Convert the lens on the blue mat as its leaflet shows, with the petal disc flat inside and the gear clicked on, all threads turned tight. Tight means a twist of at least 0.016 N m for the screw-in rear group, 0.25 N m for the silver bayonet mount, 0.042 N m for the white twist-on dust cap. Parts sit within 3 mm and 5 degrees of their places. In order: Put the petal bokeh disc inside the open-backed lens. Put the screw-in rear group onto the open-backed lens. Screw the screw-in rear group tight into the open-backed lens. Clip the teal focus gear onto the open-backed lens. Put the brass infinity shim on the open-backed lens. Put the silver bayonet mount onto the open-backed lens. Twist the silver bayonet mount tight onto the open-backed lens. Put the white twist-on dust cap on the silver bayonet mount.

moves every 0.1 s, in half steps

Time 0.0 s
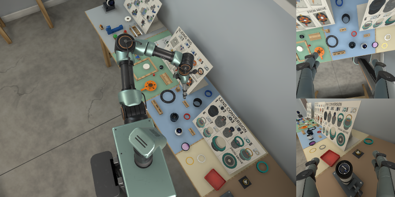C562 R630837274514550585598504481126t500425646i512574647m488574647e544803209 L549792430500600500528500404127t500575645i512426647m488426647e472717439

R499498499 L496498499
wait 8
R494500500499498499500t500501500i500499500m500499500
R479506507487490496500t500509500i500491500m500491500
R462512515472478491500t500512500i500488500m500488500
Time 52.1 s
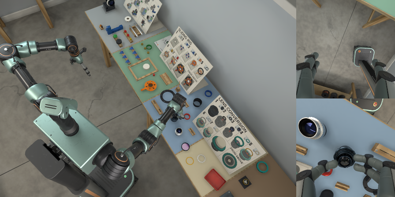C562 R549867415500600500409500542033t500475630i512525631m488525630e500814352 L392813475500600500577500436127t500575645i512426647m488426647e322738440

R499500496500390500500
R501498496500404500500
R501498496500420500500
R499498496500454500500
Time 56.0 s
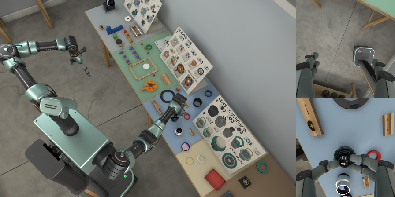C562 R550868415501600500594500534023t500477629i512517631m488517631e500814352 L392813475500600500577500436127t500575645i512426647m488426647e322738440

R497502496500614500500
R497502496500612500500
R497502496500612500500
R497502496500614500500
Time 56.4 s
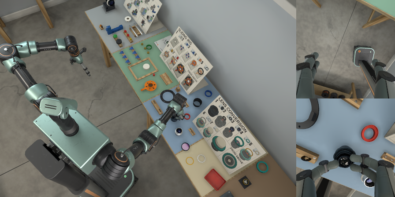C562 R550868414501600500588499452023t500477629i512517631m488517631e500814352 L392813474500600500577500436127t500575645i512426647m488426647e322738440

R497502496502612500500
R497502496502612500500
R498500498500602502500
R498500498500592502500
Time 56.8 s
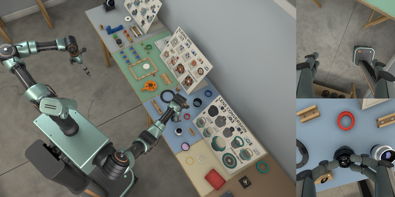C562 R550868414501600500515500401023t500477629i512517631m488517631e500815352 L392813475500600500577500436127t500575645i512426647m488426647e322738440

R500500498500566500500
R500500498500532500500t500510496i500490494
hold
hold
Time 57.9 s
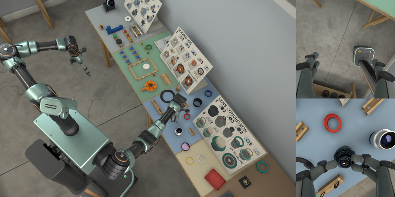C562 R550868414500600500484500401031t500473629i512521631m488521631e500814352 L392813475500600500577500436127t500575645i512426647m488426647e322738440

Rt500501500i500504500m500504500
hold
hold
R500496498500494500500
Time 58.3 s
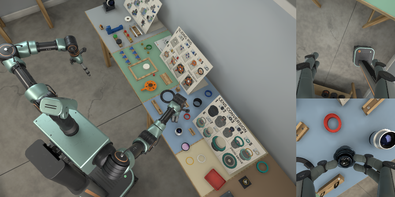C562 R549868414500600500484500401034t500474629i512525631m488524631e500815352 L392813475500600500577500436127t500575645i512426647m488426647e322738440

R500496498500466500500
R501494496500436500500
R501496496500412500500
R502498498500396500500
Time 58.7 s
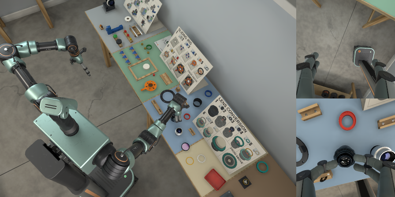C562 R550868414500600500537500407034t500474629i512525631m488525631e500814352 L392813475500600500577500436127t500575645i512426647m488426647e322738440

R502498498500388500500
R502498498502388500500
R500498498502390500500
R500500498500388500500
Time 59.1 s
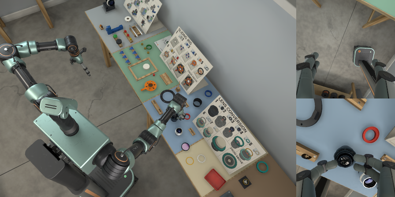C562 R550867415500600500594500467034t500474629i512525631m488525631e500814352 L392813475500600500577500436127t500575645i512426647m488426647e322738440

R500498498500388500500
R500498498500390500500
R500498498500388500500
R500498498500388500500
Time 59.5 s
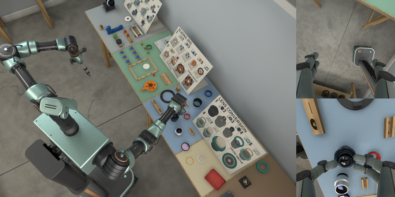C562 R550867415500600500588500548034t500474629i512525631m488525631e500814352 L392813475500600500577500436127t500575645i512426647m488426647e322738440

R500498498500390500500
R500500498500390500500
R500498498500390500500
R499498496500390500500
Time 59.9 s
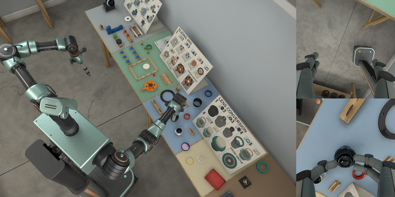C562 R550868415500600500523500597034t500474629i512525631m488525631e500814352 L392813475500600500577500436127t500575645i512426647m488426647e322738440

R499498496500388500500
R497500496500386500500
R497498496500390500500
R499498496500388500500
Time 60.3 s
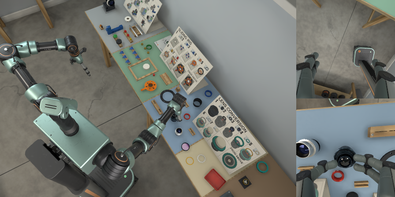C562 R549868415500600500442500582034t500474629i512525631m488525631e500814352 L392813475500600500577500436127t500575645i512426647m488426647e322738440

R499498496500388500500
R499500496500390500500
R499500496500388500500
R499498496500390500500
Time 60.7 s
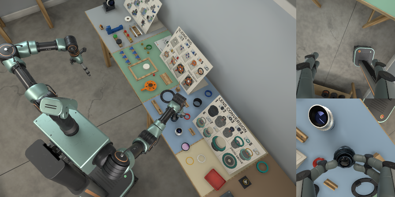C562 R549868415500600500401500512034t500474629i512525631m488525631e499814352 L392813475500600500577500436127t500575645i512426647m488426647e322738440

R501498496500402500500
R501498496500420500500
R502498498500454500500
R500498498
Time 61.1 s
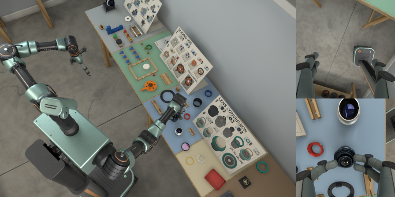C562 R549868415500600500407500464034t500474629i512525631m488525631e500814352 L392813475500600500577500436127t500575645i512426647m488426647e322738440

hold
hold
Rt500506500i500495499m500495499
Rt500507500i500494499
Rm500495500
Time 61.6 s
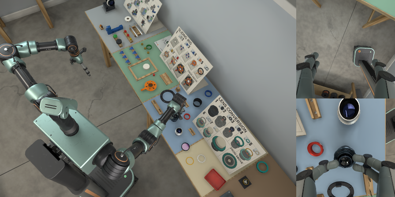C562 R549868415500600500407500464027t500478630i512521631m488521630e500814352 L392813475500600500577500436127t500575645i512426647m488426647e322738440

Rt500498500i500495500m500495500
Rt500497500i500499500m500500501
Rt500502498i500498499m500498499
R502498498t500507496i500495497m500496497
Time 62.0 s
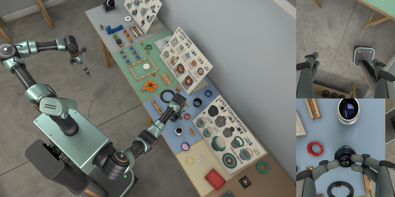C562 R549868415500600500407500464025t500477629i512519631m488519631e500814352 L392813475500600500577500436127t500575645i512426647m488426647e322738440

Rt500508496i500494497m500495497
R502498498t500506497m500494497
Rt500508497i500492497m500492497
hold
R502500498
R502502498502504500500i500491496
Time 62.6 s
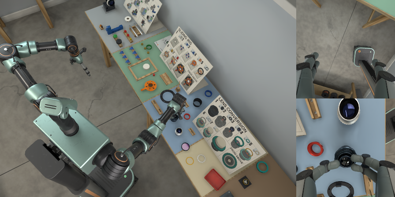C562 R549868415500600500407500464023t500479629i512519631m488519631e500814352 L392813475500600500577500436127t500575645i512426647m488426647e322738440

R502502498500532500500t500509496m500491496
R502504498500564500500
R500504498500588500500
R500504498500606502500
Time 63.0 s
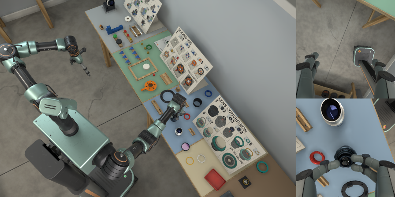C562 R549868415501600500400501506023t500479629i512519631m488519631e500814352 L391813474500600500577500436127t500575645i512426647m488426647e322738440

R502504498500612502500
R502504498500612500500
R502504500500612500500
R502504498500614500500
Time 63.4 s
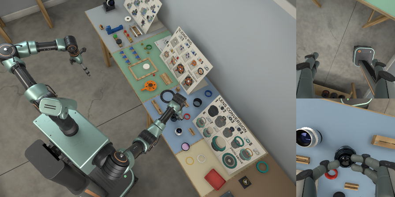C562 R549868415501600500437500578023t500479629i512519631m488519631e500814353 L391813474500600500577500436127t500575645i512426647m488426647e322737440

R502502498500614500500
R502502498500614502500
R504502497502612502500
R503502495500614500500
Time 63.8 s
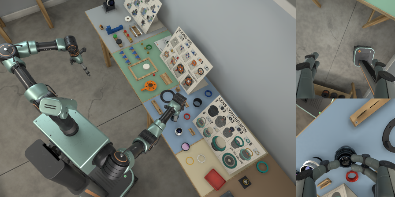C562 R550868415500600500518500598023t500479629i512519631m488519631e500814353 L392813475500600500577500436127t500575645i512426647m488426647e322737440

R501502496500612500500
R501504494500614500500
R501502494500612500500
R501502494500612500500
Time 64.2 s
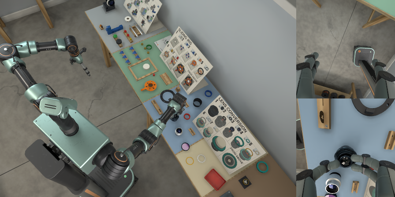C562 R550868415501600500585499553023t500479629i512519631m488519631e500814353 L392813475500600500577500436127t500575645i512426647m488426647e322738440

R501502494500614502500
R500502492500612502500
R498502492500610500500
R497502494500610500500
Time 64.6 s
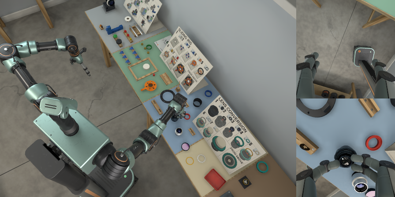C562 R550868415500600500596500471023t500479629i512519631m488519631e500814352 L392813475500600500577500436127t500575645i512426647m488426647e322738440

R497502494500612500500
R497502494500614500500
R495502495500612500500
R495502497500610502500
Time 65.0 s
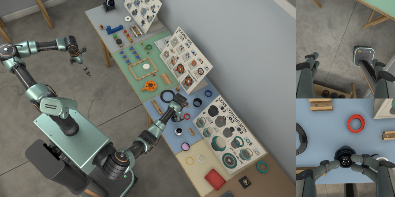C562 R550868414501600500541500409023t500479629i512519631m488519631e500814352 L392813475500600500577500436127t500575645i512426647m488426647e322738440

R495502497500596502500
R495500497500576500500
R496500499500546500500
hold
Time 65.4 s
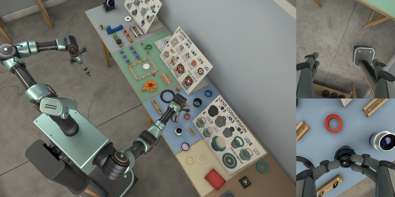C562 R550868414501600500485500401023t500479629i512519631m488519631e500815352 L392813475500600500577500436127t500575645i512426647m488426647e322738440

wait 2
Rt500504499i500495498m500495498
Rt500499500i500499500m500499500
Rt500498500i500502500m500502500
Rt500497500i500503500m500503500
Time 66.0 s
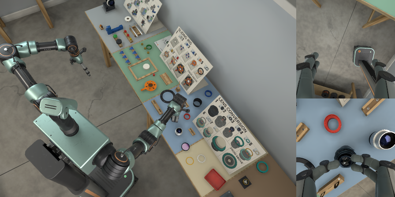C562 R550868414501600500484500401024t500478629i512520631m488519631e500814352 L392813475500600500577500436127t500575645i512426647m488426647e322738440

R500500498t500496500i500505500m500505500
hold
hold
hold
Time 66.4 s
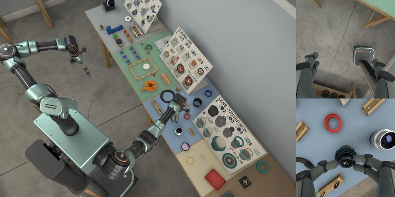C562 R550868415500600500485500401033t500474629i512524631m488524631e500815352 L392813475500600500577500436127t500575645i512426647m488426647e322738440

R499496496500482500500t500500501
R500496498500448500500
R502496498500420500500
R502496498500400500500
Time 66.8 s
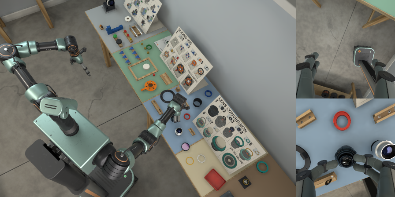C562 R550868415500600500520500402033t500474629i512525631m488524631e500814352 L392813475500600500577500436127t500575645i512426647m488426647e322738440

R502498498500392500500
R502498498500388500500
R500498498500388500500
R500498498500386500500
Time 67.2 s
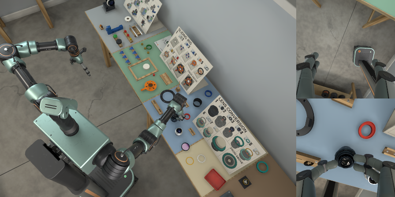C562 R550868415501600500586499448033t500474630i512525631m488524631e500814352 L392813475500600500577500436127t500575645i512426647m488426647e322738440

R500498498500388500500
R502498498500388500500
R500498498500386500500
R500498498500388500500
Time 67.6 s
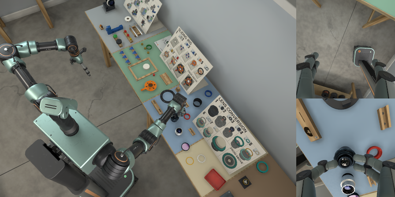C562 R550868415501600500595499530033t500474630i512525631m488524631e500814352 L392813475500600500577500436127t500575645i512426647m488426647e322738440

R500500498500386502500
R500500498500386502500
R500498498500390500500
R500498498502390500500
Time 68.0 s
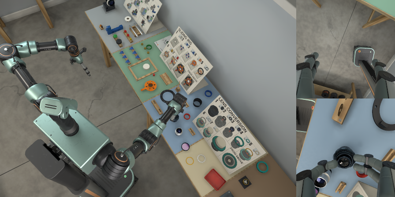C562 R550868415500600500540500592033t500474630i512525631m488524631e500814353 L392813475500600500577500436127t500575645i512426647m488426647e322738440

R499498496502388500500
R499498496500390500500
R497500496500388500500
R498498498500386500500
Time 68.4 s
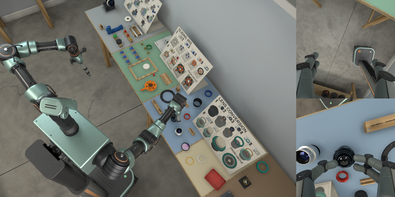C562 R550868415500600500458500591033t500474630i512525631m488524631e500814352 L392813475500600500577500436127t500575645i512426647m488426647e322738440

R499498496500390500500
R499498496500396500500
R499500496500408500500
R499500496500436500500
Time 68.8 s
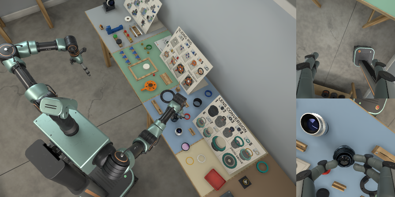C562 R549868415500600500407500536033t500474630i512525631m488524631e500814352 L392813475500600500577500436127t500575645i512426647m488426647e322738440

R500498498500472500500
hold
hold
R501498496t500501500i500499500m500499500
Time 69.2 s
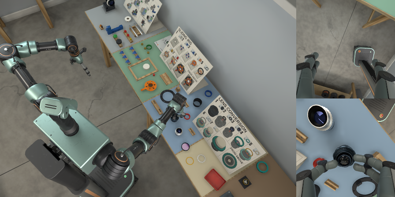C562 R549868415500600500403500524033t500474630i512525631m488524631e500814352 L392813475500600500577500436127t500575645i512426647m488426647e322738440

R501498494t500505500i500494500m500495500
R503498493t500505500
Rt500499500i500494500m500495500
Ri500494500m500495500
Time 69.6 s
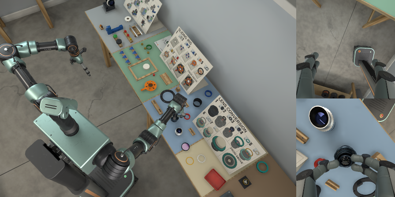C562 R550868414500600500403500524025t500477630i512519631m488519631e500814352 L392813475500600500577500436127t500575645i512426647m488426647e322738440

R499500496i500499500m500495500
R501502496500506500500t500499500i500500499m500495500
R502504498500534500500t500502499i500499499m500499499
R502504498500564500500t500506498i500495498m500497498
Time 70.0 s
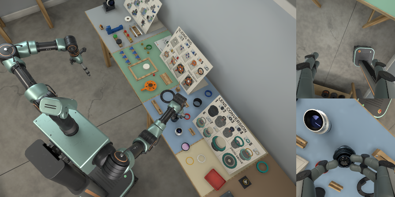C562 R550868415500600500408500540024t500476629i512518631m488516631e500814352 L392813475500600500577500436127t500575645i512426647m488426647e322738440

R501502496500590500500t500509497i500493498m500494497
R501500496500606500500t500511496i500491496m500492496
R501502496500612500500
R500502498500614500500i500490496m500491496
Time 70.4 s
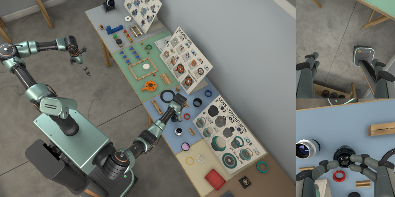C562 R550868415500600500464500593023t500477629i512518631m488516631e500814352 L392813475500600500577500436127t500575645i512426647m488426647e322738440

R499502496500614500500
R499502496500612500500
R500502498500614500500
R500502498500614500500
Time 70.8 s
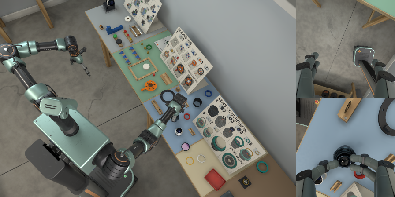C562 R550868414501600499547500588023t500477629i512517631m488516631e500814352 L392813474500600500577500436127t500575645i512426647m488426647e322738440

R498502498502612500500
R498502498502612500500
R498502498500612502500
R498502498500614502500
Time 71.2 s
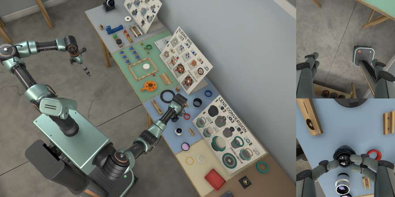C562 R551868414500600500594500534023t500477629i512518631m488516631e501814352 L392813474500600500577500436127t500575645i512426647m488426647e322738440

R498502498500614500500
R498502498500610500500
R500502498500598500500
R500502498500578500500
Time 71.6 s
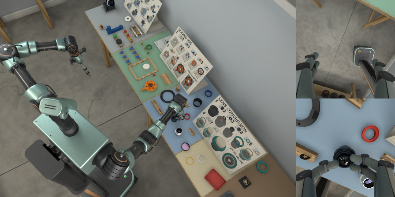C562 R550868414500600500586500449023t500477629i512517631m488516631e501814352 L391813474500600500577500436127t500575645i512426647m488426647e322738440

R500502498500548500500
hold
hold
hold
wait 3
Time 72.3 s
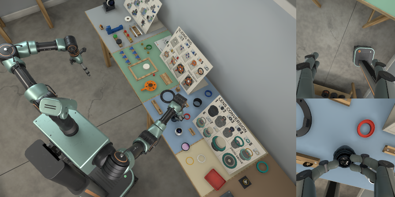C562 R550868414500600500578500437023t500477629i512517631m488516631e500814352 L391813474500600500577500436127t500575645i512426647m488426647e322737440

R502502500500514500500
R502502498500528500500
R500502498500532500500
R500502498500532500500
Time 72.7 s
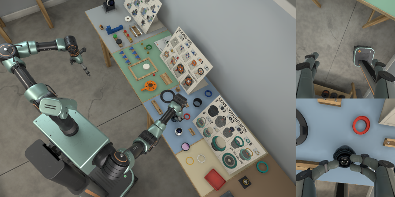C562 R550868414500600500563500423023t500477629i512518631m488516631e500814352 L392813475500600500577500436127t500575645i512426647m488426647e322737440

R502502498500518500500
R502502498500506500500
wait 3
Ri500489495
hold
hold
